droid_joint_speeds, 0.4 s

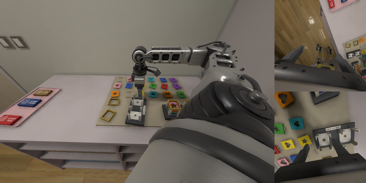R joints 106 86 -108 118 -90 90 -2, 341 -389 972, -3 -3 -100, -55 84 -1, 76. L joints 143 14 -131 40 -39 115 -161, 481 207 1340, 0 0 -100, 0 -100 0, 110. Torso joints 432. Base. Head -50 40. Camera 95 -65 1315, 49 -59 -64, -77 -64 0

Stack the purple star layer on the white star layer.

[0.21, 0.55, -0.08, -0.30, -0.14, 0.10, -1.09, 0.31, -0.01, -0.01, 0.00, -0.02, 0.00, 0.01, -0.01, 0.00, -0.003, 0.000, 0.000, 0.000, 0.00, 0.00]
